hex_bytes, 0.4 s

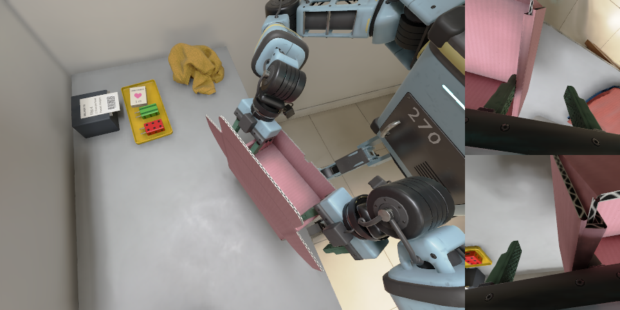R 47 525 268, -37 88 -29, 58 -2 -82, 66. L 207 478 43, -18 98 -7, 57 5 -82, 67. Base. Camera 646, 5 91 42, 100 -5 0

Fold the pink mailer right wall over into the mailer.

7FB89B7FA7EC7F97FAA8F8276B184E84E73F80BBD7800800800
